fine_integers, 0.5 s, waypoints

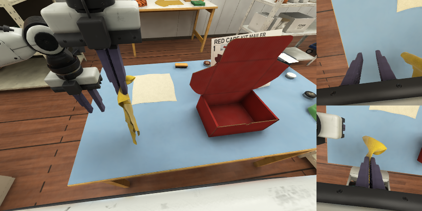R 371 65 282, 0 0 -100, 3 -100 0, 3. L 438 207 127, 0 0 -100, 4 -100 0, 35. Base. Head -6 52. Camera 145 -7 488, 62 -6 -78, -10 -100 0
37137,6492,28187,31408,537,23,339,43767,20678,12736,-31397,-589,-31,3476,0,0,0,-986,9021

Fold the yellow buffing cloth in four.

37138,6488,28194,31400,533,25,193,43767,20673,12738,-31379,-598,-29,3476,-6,0,2,-980,9019
